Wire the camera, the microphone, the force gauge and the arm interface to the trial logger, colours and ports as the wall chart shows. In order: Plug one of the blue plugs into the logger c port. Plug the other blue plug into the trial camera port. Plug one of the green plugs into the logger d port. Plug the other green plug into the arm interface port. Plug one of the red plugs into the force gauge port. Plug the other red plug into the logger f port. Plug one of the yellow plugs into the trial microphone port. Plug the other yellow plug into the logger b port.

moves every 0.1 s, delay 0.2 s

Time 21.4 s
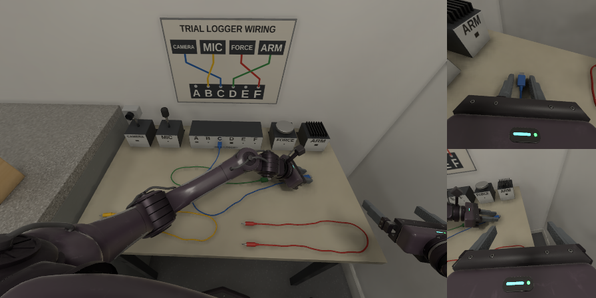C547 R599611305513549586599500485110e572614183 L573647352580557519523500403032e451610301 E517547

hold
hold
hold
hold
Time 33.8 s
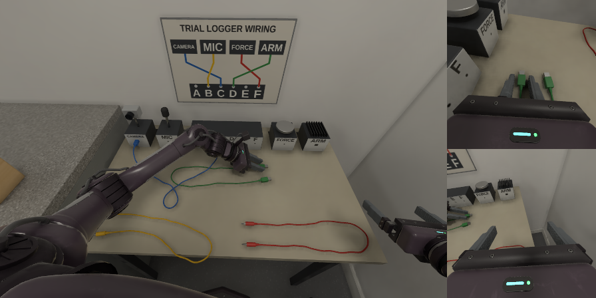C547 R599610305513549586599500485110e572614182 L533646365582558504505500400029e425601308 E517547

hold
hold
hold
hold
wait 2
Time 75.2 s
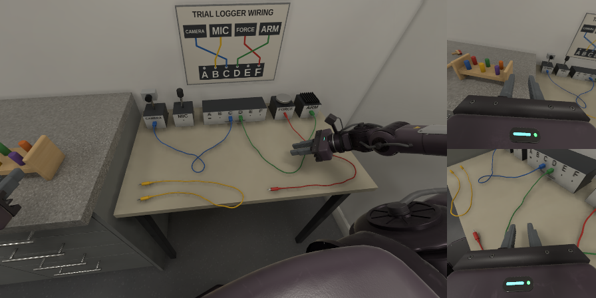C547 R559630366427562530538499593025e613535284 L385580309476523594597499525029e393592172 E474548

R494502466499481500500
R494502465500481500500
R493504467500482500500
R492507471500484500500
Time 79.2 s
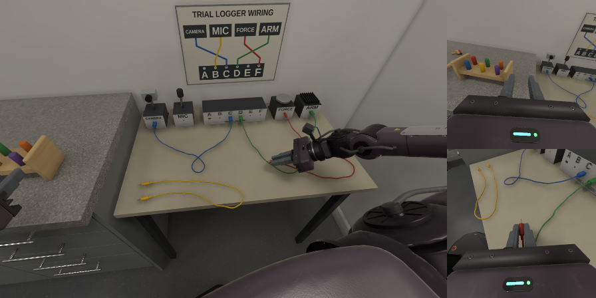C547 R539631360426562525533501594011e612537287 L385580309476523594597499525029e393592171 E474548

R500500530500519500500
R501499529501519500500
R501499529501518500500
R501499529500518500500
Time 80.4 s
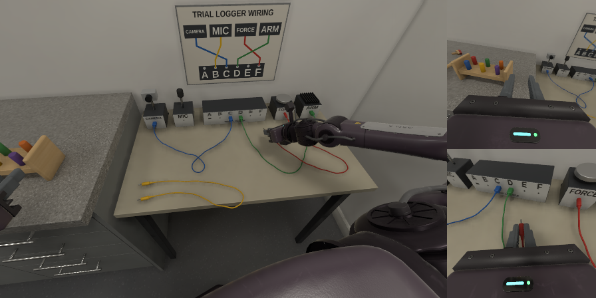C547 R540632400470562573592500538011e608557300 L385580309476523594597499525029e393592171 E474548

R501505529500515499500
R500510531500512499500
R498513530500507500500
R497511527
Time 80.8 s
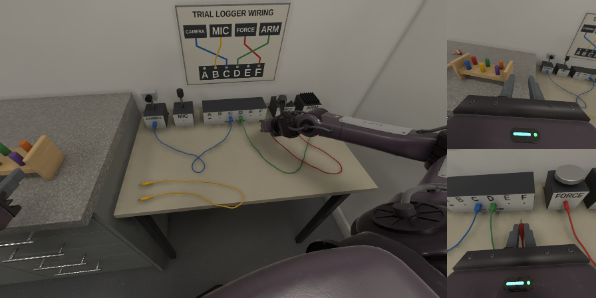C547 R541634413489562578599500514011e600568308 L386580309476523594597499525029e393592171 E474548

R498506519501500500500
R499500511
R500499504
hold
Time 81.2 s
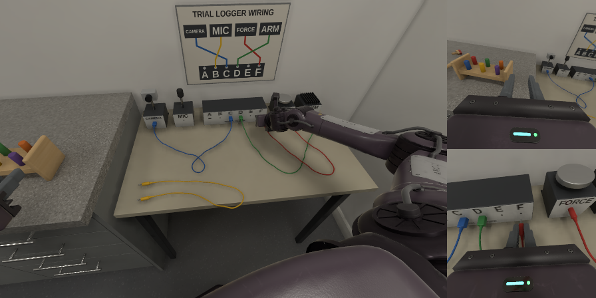C547 R540638424492562578600500510011e594574312 L386580308476523594597499525029e393592171 E474548

R500499500
hold
hold
hold
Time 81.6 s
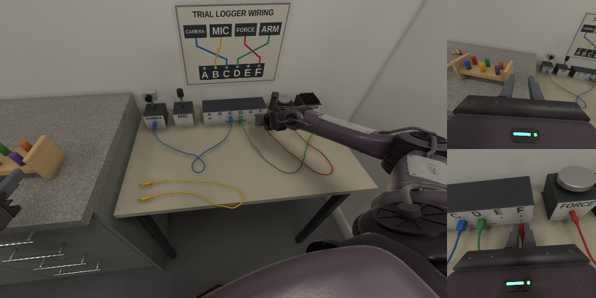C547 R540638425492562578599500510011e593574313 L386580308476523594597499525029e393592171 E474548

R500498501
R500498504
R500498506
R499498507
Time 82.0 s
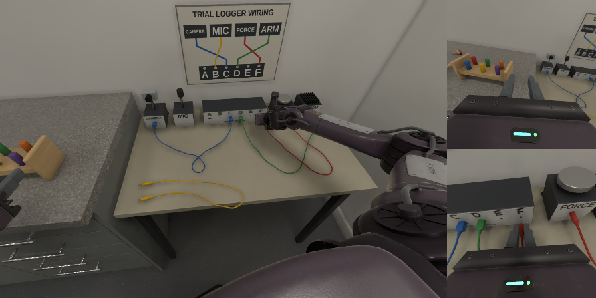C547 R540638426492562578599500510011e593574313 L386580308476523594597499525029e393592171 E474548

R499499507
R499498508
R499497511
R499497511
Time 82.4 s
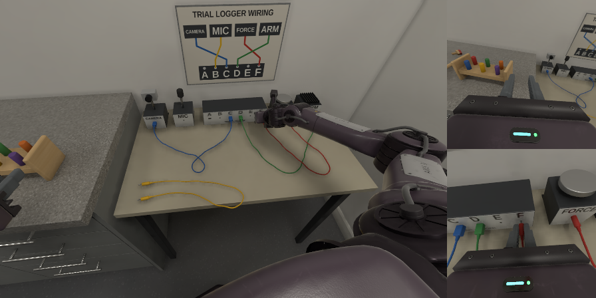C547 R540638429492562578599500510011e590575315 L386580309476523594597499525029e393592171 E474548

R499496510
R500495507
R500496501
R500498497
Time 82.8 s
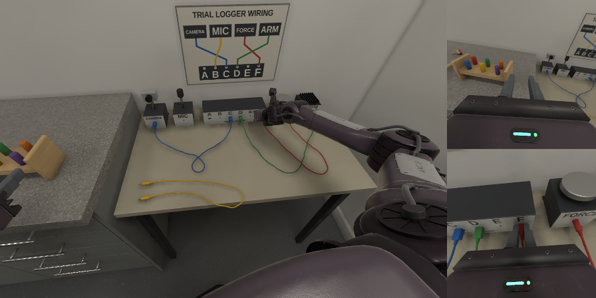C547 R540638431492563577599499511011e589576316 L385580309476523594597499525029e393592172 E474548

R500498497
R500498497
hold
hold
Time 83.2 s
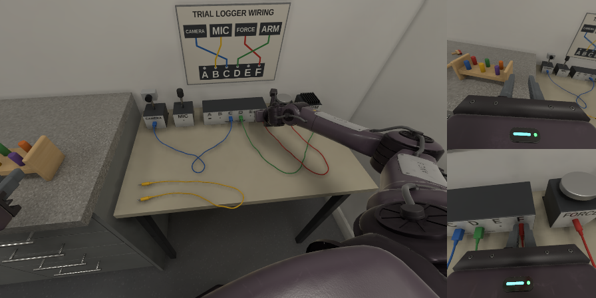C547 R540638430492562578599500510011e590576315 L386580308476523594597499525029e393592171 E474548

R500498497500500500514
hold
hold
R500498497
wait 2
R500499498
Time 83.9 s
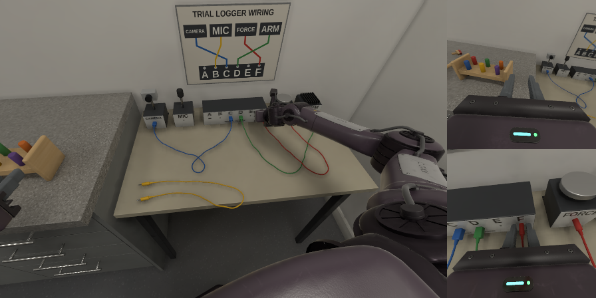C547 R540638430492562578599500510025e590576315 L386580308476523594597499525029e394592171 E474548

R501495489
R502489477
R501478468501499500500
R496472464501497500500
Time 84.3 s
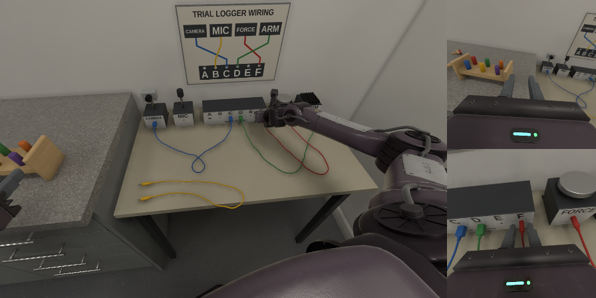C547 R540636425492562578599500510025e594573312 L386580308476523594597499525029e393592171 E474548

R482479465500491500500
R467490469500485500500
R459497472500482500500
R459501474501481500500
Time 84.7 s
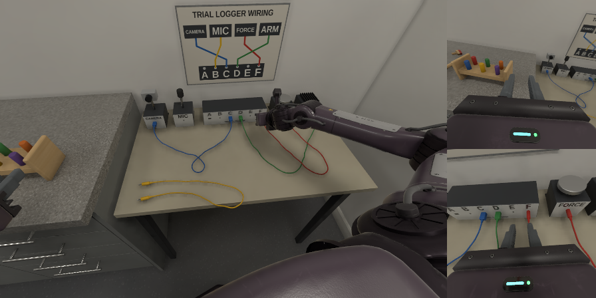C547 R533627411482561577597500523025e601566307 L386580309476523594597499525029e393592171 E474548

R460502474501481501500
R460501473501481501500
R459501473501481501500e496503504
R459501473500481501500e494504506
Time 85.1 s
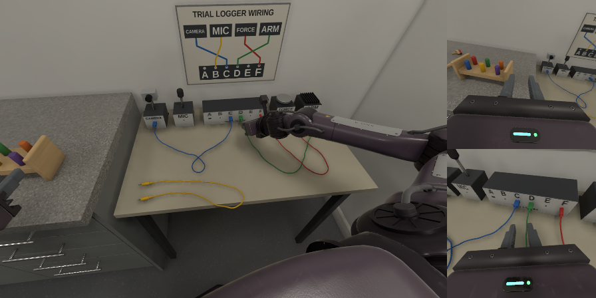C547 R515628399461560570587500549025e602566307 L386580309476523594597499525029e393592171 E474548

R460500474500482501500e493505507
R460502473501482500500
R460501473501481501500
R461501473500481501500
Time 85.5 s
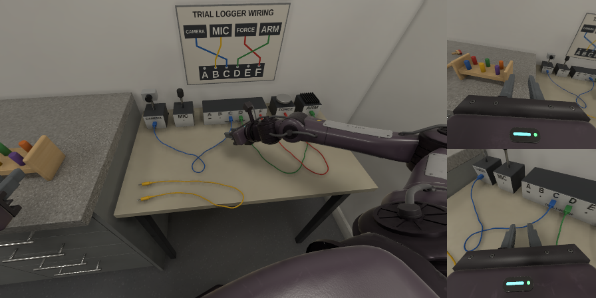C547 R497629388442559556570500572025e599568309 L386580309476523594597499525029e393592171 E474548

R462501473500482501500
R462502472500482501500
R461502472501481501500
R461501472501481501500
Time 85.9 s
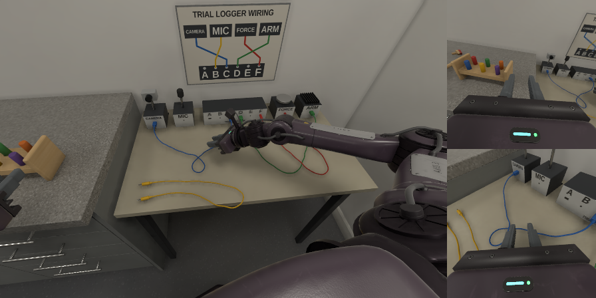C547 R479630376428558538547500588025e594573313 L386580309476523594597499525029e393592171 E474548

R462501472500482500500
R463501472500482500500
R463501472500482501500
R463501471500481501500
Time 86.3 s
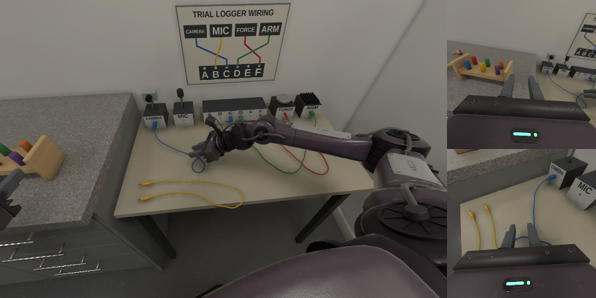C547 R462631364420557517520500598025e584578319 L386580308476523594597499525029e394592171 E474548

R463502471500481501500
R464503472500482501500
R467506476500485501500
R471508480500488500500
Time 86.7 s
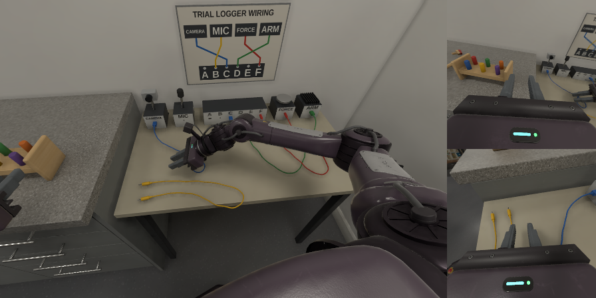C547 R445632352417556493492500600025e571582325 L386580308476523594597499525029e394592171 E474548

R480507487500493500500
R490506494
R497503498
R500501499
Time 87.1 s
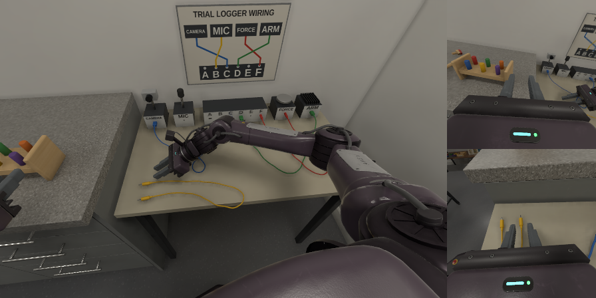C547 R436636347419556484480500598025e561584327 L386580308476523594597499525029e394593171 E474548

hold
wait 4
R502500500
R503500500
hold
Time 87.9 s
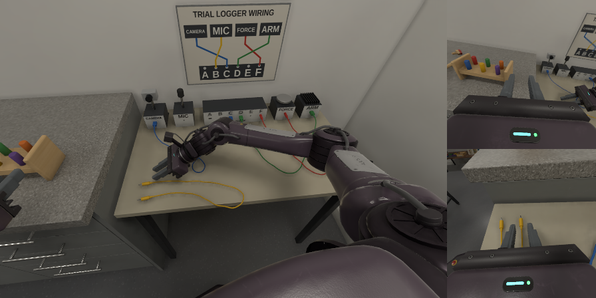C547 R436636347419556484481500598025e560584327 L386580308476523594597499525029e394593171 E474548

R501499499
hold
R499500499
R493505497
R486510495
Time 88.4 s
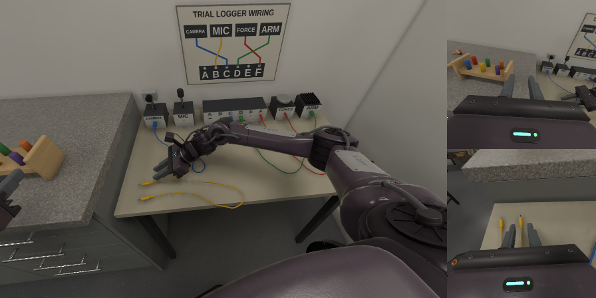C547 R436637347419556484481500598025e560584327 L386580308476523594597499525029e394593171 E474548

R481515494
R480516494
R485515495
R491513497
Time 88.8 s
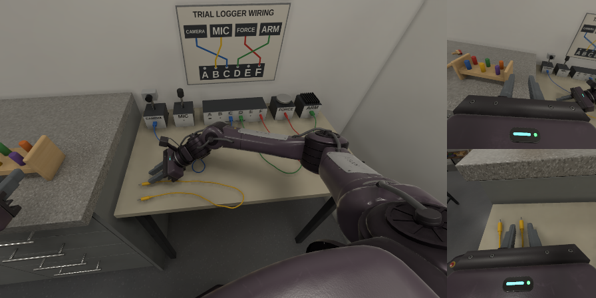C547 R429642345419556484480500598025e553587327 L386580308476523594597499525029e394592171 E474548

R497507498500500501500
hold
hold
R501498500500500500476
